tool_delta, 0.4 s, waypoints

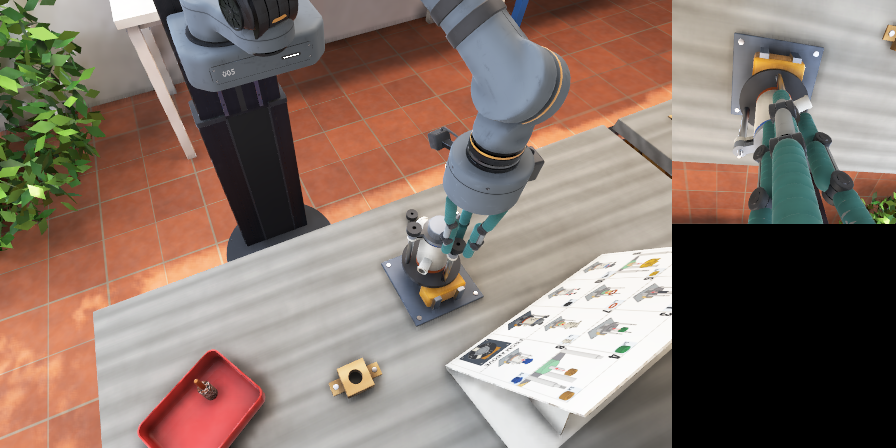R 177 557 354, 0 100 -1, -26 -1 -97, 23. Base. Camera 1581, -3 81 58, 100 4 0

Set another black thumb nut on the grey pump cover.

R499500501500500500491 B500500500
